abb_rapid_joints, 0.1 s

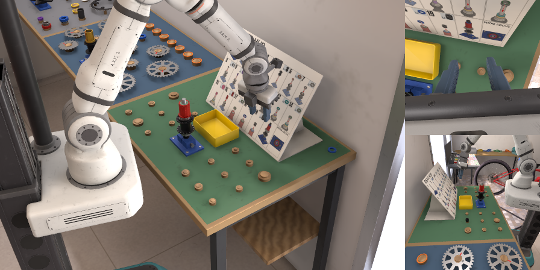R joints -3 24 116 20 31 -46, 563 63 162, 18 18 -97, 54 -84 -6, 42. Torso joints 536. Camera 106 -1068 1023, 19 77 -61, 97 -26 -3
MoveAbsJ [-2.7,23.9,115.9,20.0,30.9,-45.8], vmax, fine, tool0;
g_MoveTo 41.9;
Set_torso [535.8];

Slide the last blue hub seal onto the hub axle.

MoveAbsJ [2.1,30.1,108.2,26.6,33.0,-63.2], vmax, fine, tool0;
